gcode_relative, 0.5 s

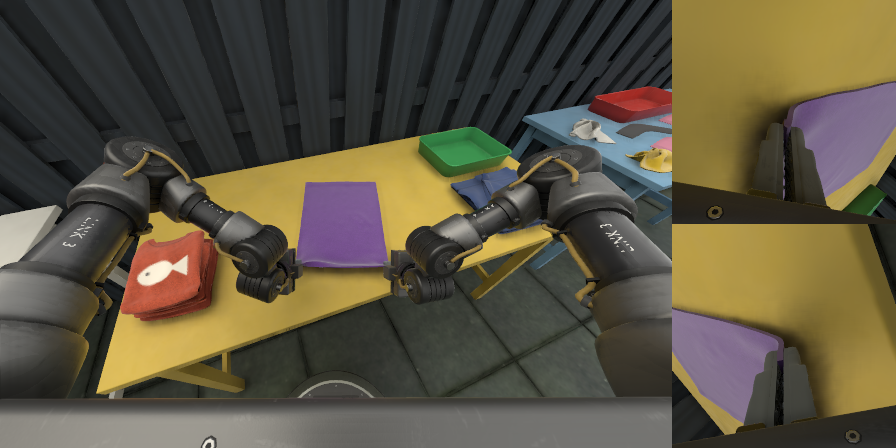R 462 -155 832, 63 16 -76, -77 2 -64, 3. L 467 114 833, 63 -19 -76, 77 -1 64, 4. Base. Camera 128 -1 1418, 65 0 -76, 0 -100 0

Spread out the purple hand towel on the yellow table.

T1 G91 G1 X0.2 Y-0.7 Z-0.1 A0.0 B0.0 C0.0 S25.7
T2 G91 G1 X0.0 Y-0.3 Z-0.4 A0.0 B-0.3 C0.0 S25.9
